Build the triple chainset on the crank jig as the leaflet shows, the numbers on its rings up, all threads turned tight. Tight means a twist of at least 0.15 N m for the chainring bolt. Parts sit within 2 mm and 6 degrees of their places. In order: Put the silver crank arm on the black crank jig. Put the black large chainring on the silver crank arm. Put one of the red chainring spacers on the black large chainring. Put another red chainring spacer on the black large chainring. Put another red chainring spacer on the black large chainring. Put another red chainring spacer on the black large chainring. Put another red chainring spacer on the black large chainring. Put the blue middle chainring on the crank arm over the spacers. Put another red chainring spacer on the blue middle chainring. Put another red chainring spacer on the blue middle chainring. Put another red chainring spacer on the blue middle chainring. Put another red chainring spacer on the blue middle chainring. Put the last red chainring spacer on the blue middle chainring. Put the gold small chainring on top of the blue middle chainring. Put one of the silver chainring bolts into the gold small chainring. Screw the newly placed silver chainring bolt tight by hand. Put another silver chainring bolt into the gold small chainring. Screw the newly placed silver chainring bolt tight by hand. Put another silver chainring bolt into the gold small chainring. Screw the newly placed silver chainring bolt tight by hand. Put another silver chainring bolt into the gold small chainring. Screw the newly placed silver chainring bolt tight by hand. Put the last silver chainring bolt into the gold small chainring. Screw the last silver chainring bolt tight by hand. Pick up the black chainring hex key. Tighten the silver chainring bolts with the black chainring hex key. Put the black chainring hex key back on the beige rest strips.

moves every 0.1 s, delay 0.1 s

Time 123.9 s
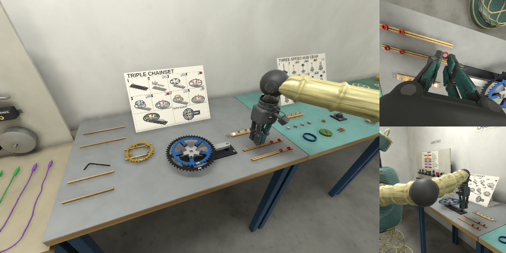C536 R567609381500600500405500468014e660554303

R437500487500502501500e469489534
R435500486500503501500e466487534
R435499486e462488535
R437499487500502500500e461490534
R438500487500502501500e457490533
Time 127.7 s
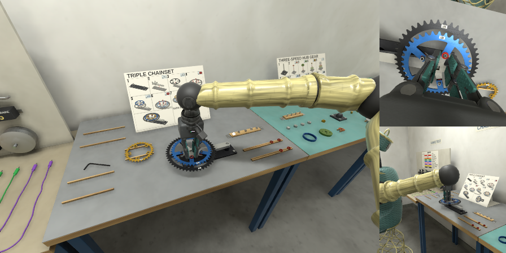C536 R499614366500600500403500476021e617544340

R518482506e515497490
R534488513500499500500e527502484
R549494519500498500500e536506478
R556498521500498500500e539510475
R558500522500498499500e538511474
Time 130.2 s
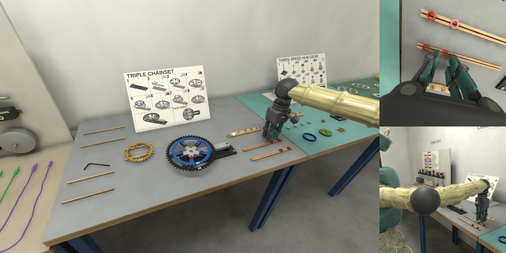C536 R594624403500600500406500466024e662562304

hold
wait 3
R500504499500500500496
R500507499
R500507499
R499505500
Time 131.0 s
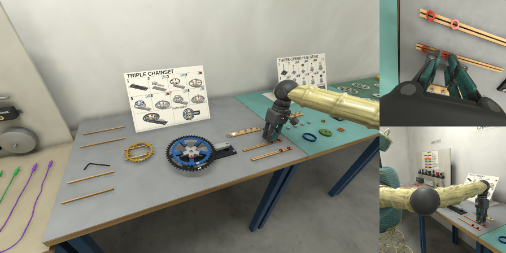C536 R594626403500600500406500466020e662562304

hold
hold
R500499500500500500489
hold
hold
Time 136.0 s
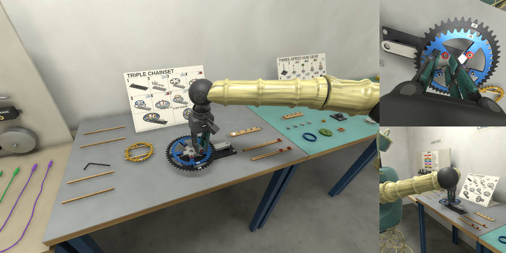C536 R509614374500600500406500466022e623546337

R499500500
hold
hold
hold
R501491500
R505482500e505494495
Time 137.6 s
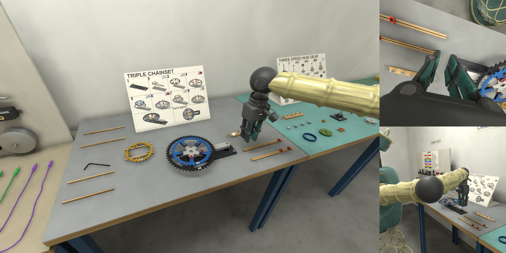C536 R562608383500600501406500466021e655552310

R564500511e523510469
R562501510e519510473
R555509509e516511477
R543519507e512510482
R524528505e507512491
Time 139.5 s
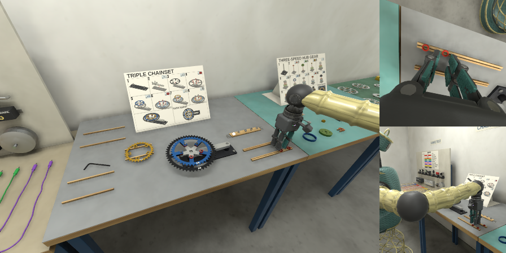C536 R599625389500600500406500466022e669564291

R500505499
hold
hold
R499500500500500499488
hold
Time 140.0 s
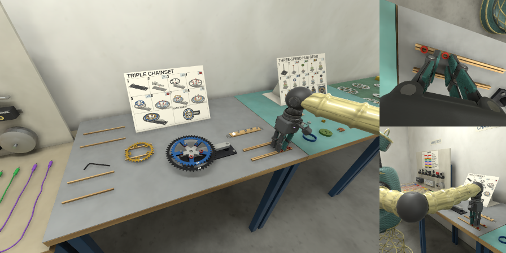C536 R599627389500600500406500466021e670564291

hold
hold
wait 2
R499489500
R497478500
R489466498
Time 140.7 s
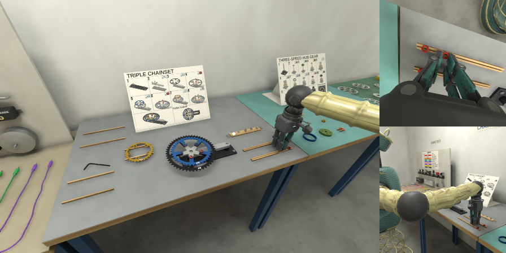C536 R599624389500600500406500466014e669564291

R478461497e495487506
R461468494500499500500e489488516
R445481493500498500500e483488525
R436491492500498500500e479488530
R432497491500498500500e475490534
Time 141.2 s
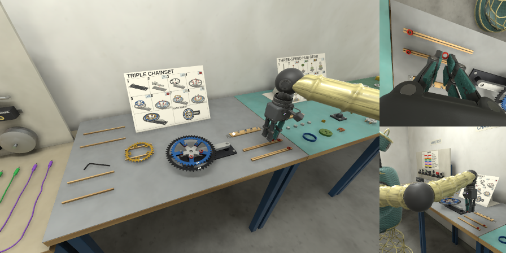C536 R579609386501600501407501465014e664557298

R433500490500498501500e473490534
R433501490e470491535
R432500491500498501500e465490537
R431500491e462488537
R433500491500498500500e459491537
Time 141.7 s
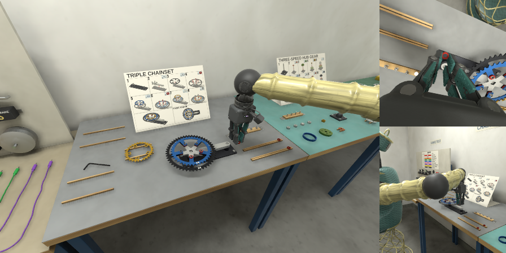C536 R546609381500600501408501462014e648551317

R432500490500498501500e456492536
R433500490500498501500e454491534
R434500491500498501500e451491532
R436500491e451493529
R441500492500498501500e451495526
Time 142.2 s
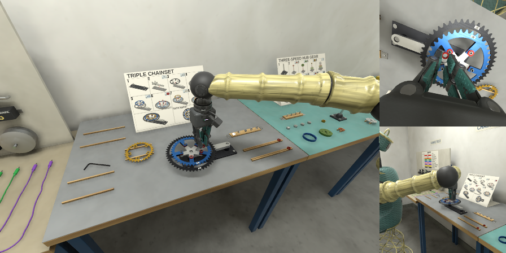C536 R506609375500600500409500458014e624545336

R453500493e461496519
R466502495e470500514
R483505498
R495508500
R500505500
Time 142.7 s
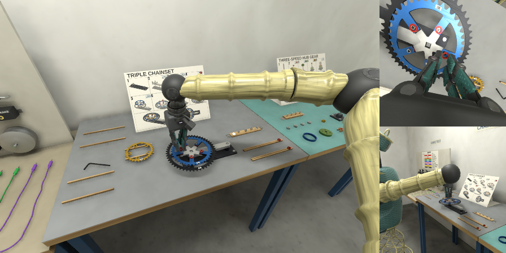C536 R488611373500600500410500457014e605543346

hold
R500500500
hold
hold
hold
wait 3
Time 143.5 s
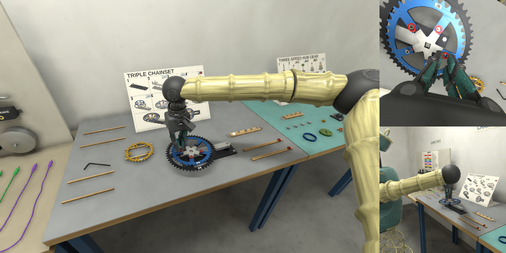C536 R488612373500600500410500457014e605544346

hold
R500502500
R500503500
R500503500
hold
R500501500
R500502500
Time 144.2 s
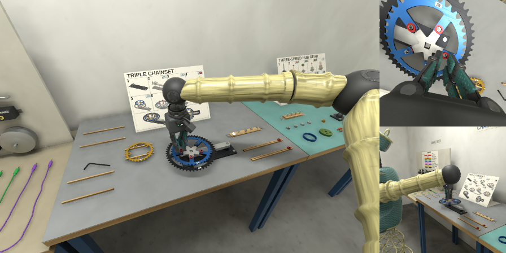C536 R488613373500600500410500457014e605545346

R500503500
R500503500500500499510
R499501499500500499507
R499500499
hold
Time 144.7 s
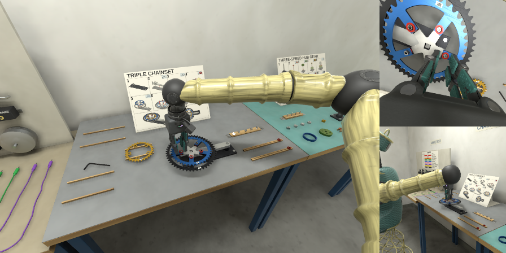C536 R488614373500600500410500457024e605545346

hold
hold
hold
hold
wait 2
R501491501e502499499
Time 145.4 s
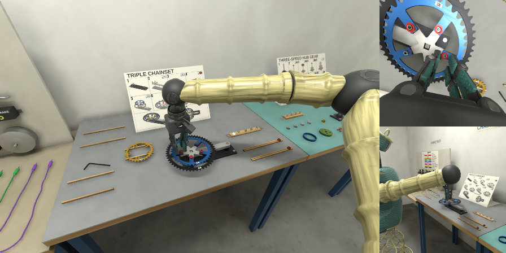C536 R488614373500600500410500457021e605545346

R505482502e506495496
R521483506e519495490
R538489510500501500500e532499484
R553495515e542504479
R560498517500502500500e547507475
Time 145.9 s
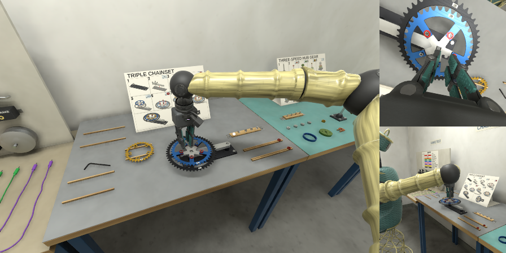C536 R497608375500600500410500457021e613543342

R562500518e547509473
R563500518500502500500e543509472
R563500518e539508472
R563499518500501499500e536508472
R563499518500502499500e534510472
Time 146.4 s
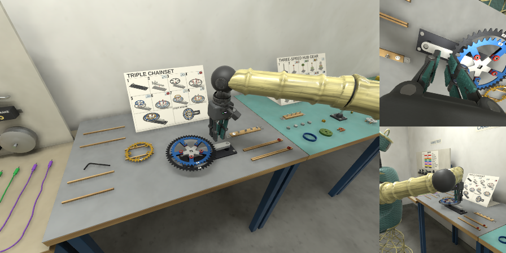C536 R530607385499600500408500460021e636548328

R562500518e530509473
R562500518500502500500e526506474
R563500518e524507475
R562500517500501499500e521507477
R562500518500502499503e518506479
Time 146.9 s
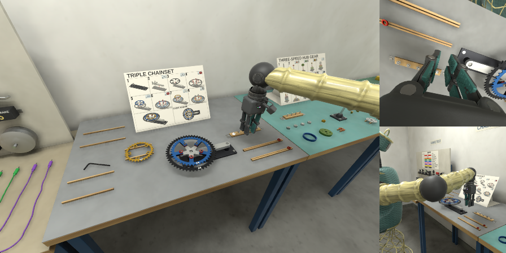C536 R565608395499600500407499463021e653553313

R562499519e516507481
R561500518500502499500e514508483
R554509515e511509487
R542519513501501499500e508510491
R523528508e505512496
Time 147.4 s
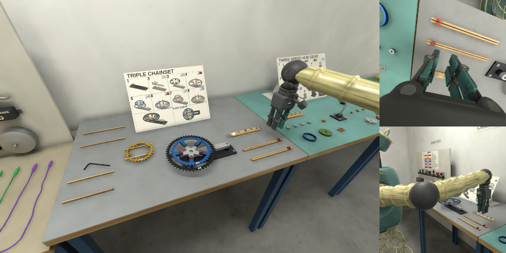C536 R598609405499600499406499466024e661557303

R507532503
R499527500
R498519499
R499509499
R499502500
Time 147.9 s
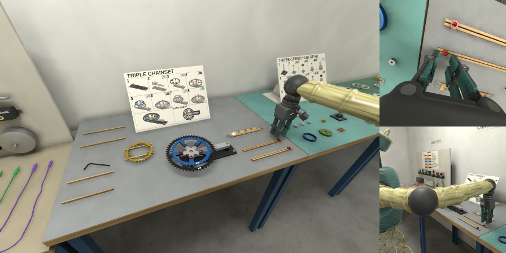C536 R604623407500600500406500466024e663562302

hold
R499499500
hold
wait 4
R499504500500500500497
R500508499
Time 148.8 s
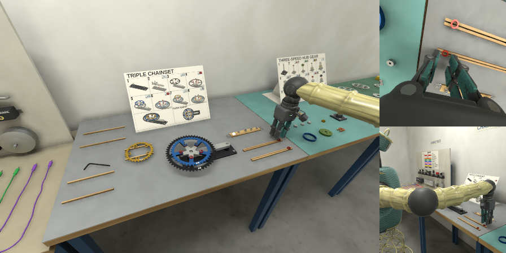C536 R604624407500600500406500466024e663562302

R500507499
R500504500
R499502500
hold
R499500500500500500489
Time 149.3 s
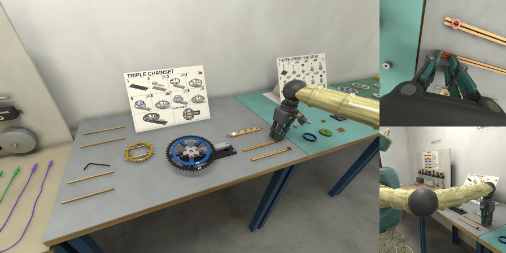C536 R604627407500600500406500466021e663563302

hold
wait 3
R500499500500500500495
hold
hold
hold
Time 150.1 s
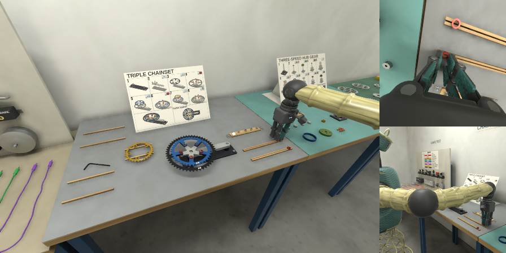C536 R604627407500600500406500466014e663563302

R499491499
R497480499e500496499
R491468498e498492501
R483463496e495487504
R467468494e492486508
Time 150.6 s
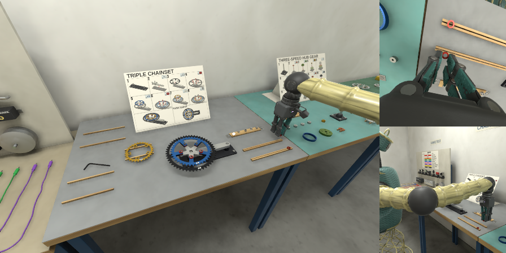C536 R602617406500600501406500466014e663561302

R452477491e488488514
R442489488e484489519
R439496487e482493522
R437499487e481495523
R438501487e478492524
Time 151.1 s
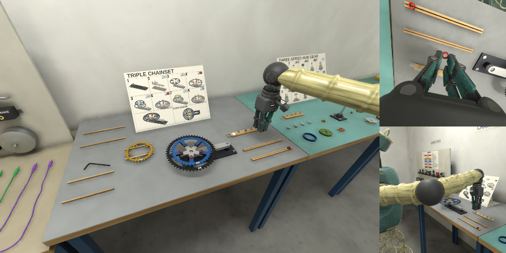C536 R574609401501600500406501466014e656555310

R437501487e475492526
R437499487e473494527
R437499487e469492528
R438500487e468492527
R438500487e464492528
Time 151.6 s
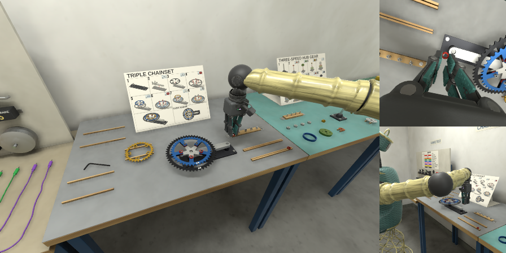C536 R540609393501600500406501466014e642550324

R438500487e463493527
R442500488e463494525
R448500489e465495522
R459501492e471496517
R472503494e479499512
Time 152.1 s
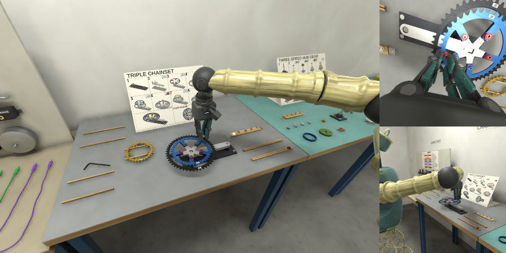C536 R510609386501600500406500466014e622546338

R485505497e491502506
R496507499e498503502
R500505500e502503500
hold
hold
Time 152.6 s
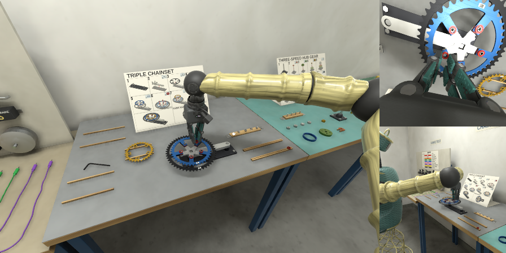C536 R504612385500600500406500466014e616547341

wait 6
R500501500
R500502500
R500503500
R500503500
R500502500
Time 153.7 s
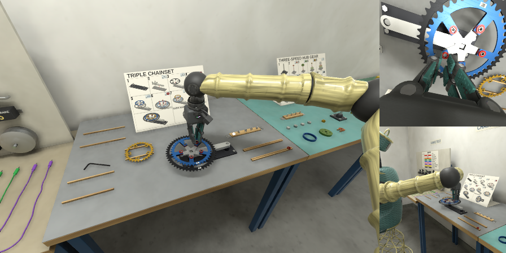C536 R504613385500600500406500466014e616547341

R500501500
R500502500
R500504500
R499503500500500500510
R499501500500500500507
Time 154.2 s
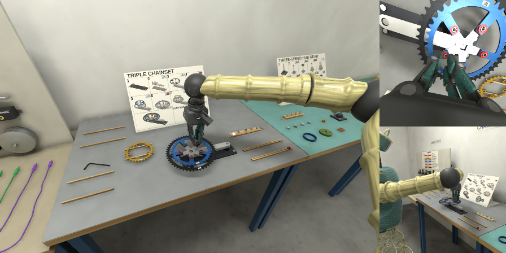C536 R504614386500600500406500466014e616548341

hold
R500500499500500500497
hold
hold
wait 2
R501491500
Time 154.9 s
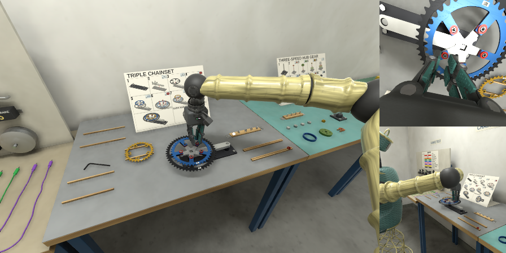C536 R504614385500600500406500466019e617548341

R504483500500500500503e504494496
R520482501e517496489
R538488503e529500482
R554493504e539503475
R562498504e544507470
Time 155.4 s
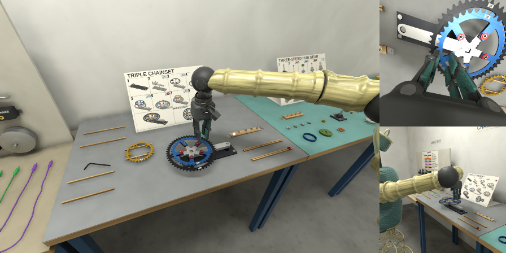C536 R513608386500600500406500466022e624546337

R564499504e543508468
R564500504e541509467
R565500504e539510466
R565500504e535509466
R564500504e532508466
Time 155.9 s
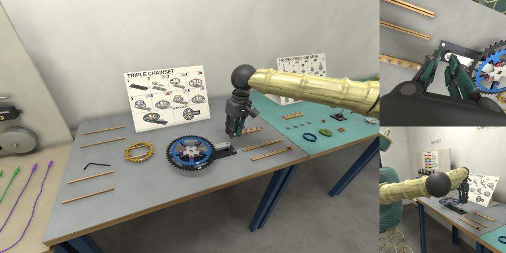C536 R548608389499600500406499466022e647551319

R564500504e530510466
R564500504e526510468
R565500504e524509468
R564499504e521509470
R562501504500500499503e518507472
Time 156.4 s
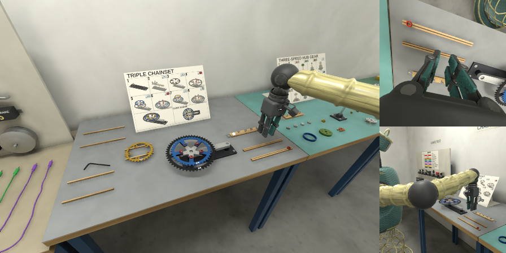C536 R583608391499600500406499466022e663556300

R554509504500500499503e515508476
R543519503500500499503e511511483
R524529502e507514491
R508532501
R499527501
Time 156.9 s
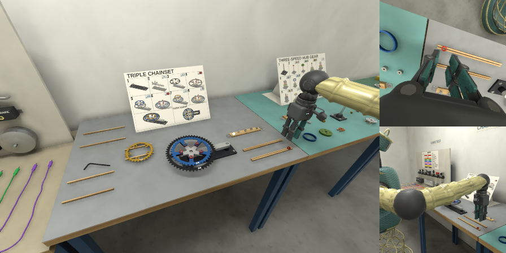C536 R609615393500600500406499466025e670562289

R498518500
R498509499
hold
hold
hold
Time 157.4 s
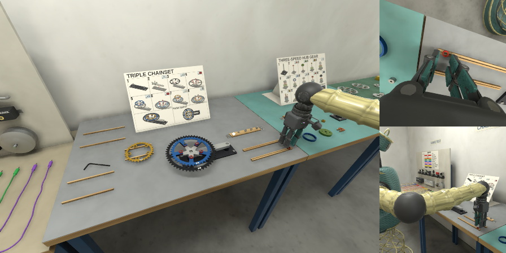C536 R609624393500600500406500466025e671564289

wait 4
R500503500500500500496
R500507500
R499508499
R499505499
hold
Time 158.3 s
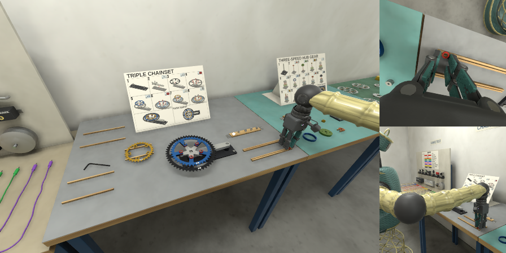C536 R609627393500600500406500466021e671565289

hold
R499500500500500500489
hold
hold
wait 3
R499490500
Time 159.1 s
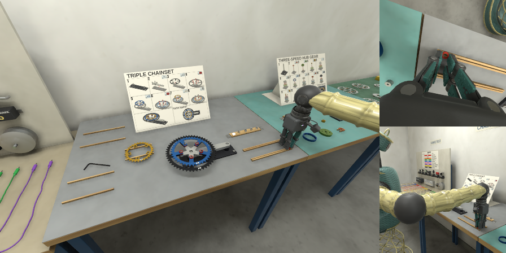C536 R609627393500600500406500466014e671565289

R498480500
R491468499e498492502
R482462499e494489508
R465467498e490487515
R450478497e485487523
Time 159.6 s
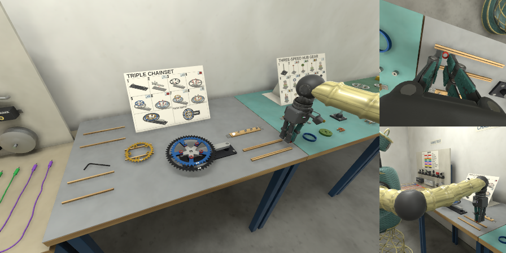C536 R606615393500600500406500466014e669561290

R440489497e482487527
R437497496e479489530
R436500496e477492532
R436500496e475494533
R435501496e472493534
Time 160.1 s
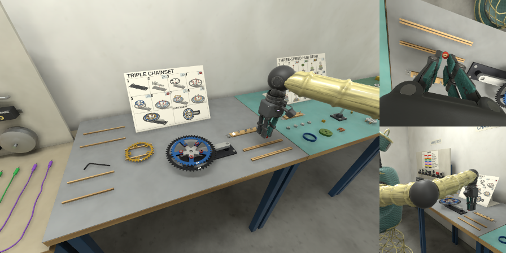C536 R575609391501600500406501466014e659555305

R435500496e469491534
R435499496e466490534
R436500496e464491533
R437500496e461492533
R436500496e458493533
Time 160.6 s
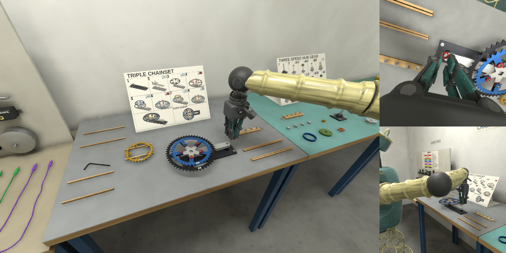C536 R539609388501600500406500466014e641550324

R436500497e456493531
R437500497e455494529
R440499497e456495526
R445499496e458495522
R457501497e465497517
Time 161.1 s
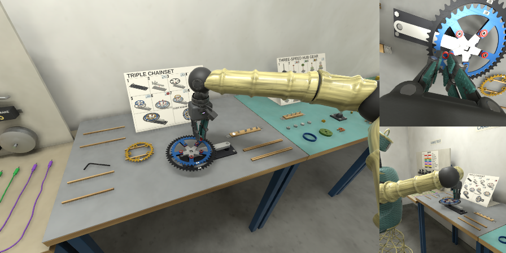C536 R505609386500600499406500466014e617546341

R471503498e477500511
R486505499e489503506
R496507500e498504502
R500505500e500503501
hold
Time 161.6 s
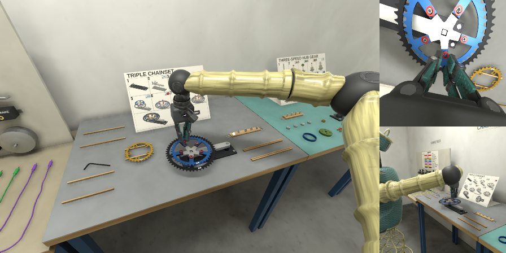C536 R491611385500600500406500466014e605546346

hold
hold
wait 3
R500501500
R501502500
R501503500
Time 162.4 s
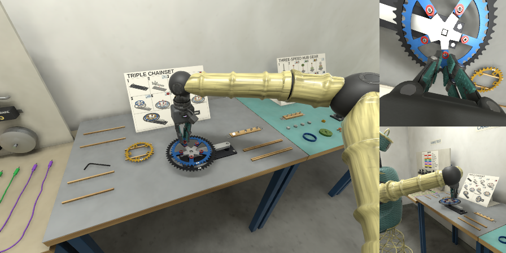C536 R492612385500600500406500466014e606546346

R500502500
R499502500
hold
R500502500
R500503500
